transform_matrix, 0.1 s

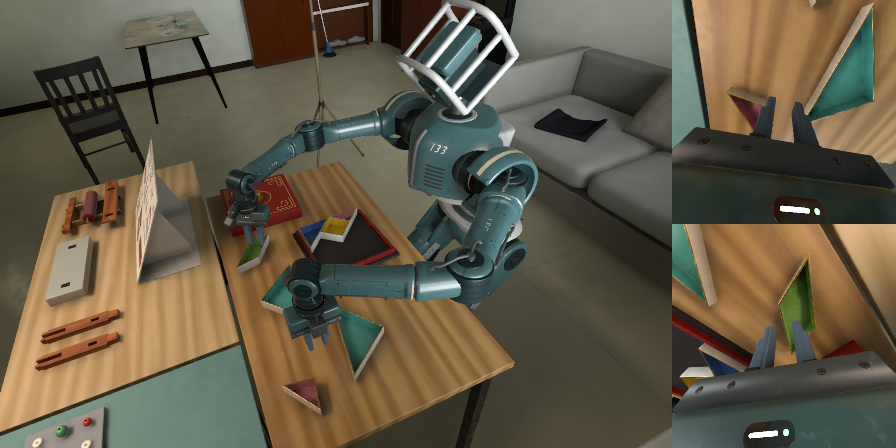R 609 -141 79, 0 1 -100, 85 -52 0, 24. L 569 292 100, -1 -1 -100, -100 0 1, 24. Base. Camera 674 811 858, -25 -73 -63, -92 38 -8
right matrix: 0.522 0.853 0.002 0.609 0.853 -0.522 0.008 -0.141 0.008 -0.003 -1.000 0.079; gripper: 0.024
left matrix: -0.003 -1.000 -0.005 0.569 -1.000 0.003 -0.013 0.292 0.013 0.005 -1.000 0.100; gripper: 0.024
base: 0.000 0.000 0.000

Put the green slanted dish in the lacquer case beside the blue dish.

right matrix: 0.522 0.853 0.001 0.609 0.853 -0.522 0.008 -0.141 0.008 -0.003 -1.000 0.079
left matrix: -0.107 -0.994 0.003 0.591 -0.994 0.107 -0.004 0.337 0.003 -0.003 -1.000 0.095
